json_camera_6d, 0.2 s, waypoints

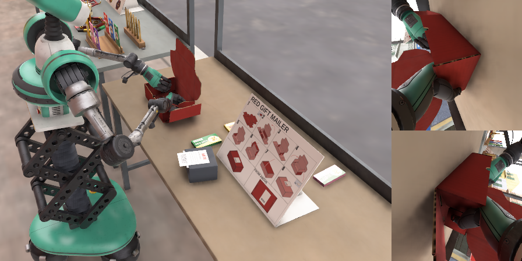R -64 -100 1901, 78 21 59, -46 -46 76, 0, tips 17 40 124, 21 54 126, 3 49 125, -12 46 121, -27 47 108. L -152 -219 2059, 66 24 72, -46 -63 63, 10, tips 11 -35 124, 21 -59 124, 4 -59 124, -13 -58 121, -28 -60 109. Base. Camera 1111, 0 -79 -61
{"right": {"position": [-0.064, -0.100, 1.901], "rotation": [-0.435, 0.862, 0.261, -0.456, -0.461, 0.761], "gripper": 0.000, "thumb": [0.017, 0.040, 0.124], "index": [0.021, 0.054, 0.126], "middle": [0.003, 0.049, 0.125], "ring": [-0.012, 0.046, 0.121], "little": [-0.027, 0.047, 0.108]}, "left": {"position": [-0.152, -0.219, 2.059], "rotation": [-0.601, 0.739, 0.306, -0.457, -0.631, 0.626], "gripper": 0.010, "thumb": [0.011, -0.035, 0.124], "index": [0.021, -0.059, 0.124], "middle": [0.004, -0.059, 0.124], "ring": [-0.013, -0.058, 0.121], "little": [-0.028, -0.060, 0.109]}, "base": [0.000, 0.000, 0.000]}

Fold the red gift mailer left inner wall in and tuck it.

{"right": {"position": [-0.062, -0.094, 1.906], "rotation": [-0.430, 0.864, 0.263, -0.458, -0.460, 0.761], "gripper": 0.000, "thumb": [0.019, 0.073, 0.106], "index": [0.019, 0.033, 0.116], "middle": [0.005, 0.041, 0.120], "ring": [-0.012, 0.043, 0.119], "little": [-0.027, 0.047, 0.108]}, "left": {"position": [-0.152, -0.205, 2.072], "rotation": [-0.591, 0.739, 0.322, -0.456, -0.636, 0.622], "gripper": 0.000, "thumb": [0.015, -0.046, 0.121], "index": [0.021, -0.058, 0.124], "middle": [0.004, -0.059, 0.124], "ring": [-0.013, -0.058, 0.121], "little": [-0.028, -0.060, 0.109]}, "base": [0.000, 0.000, -0.001]}
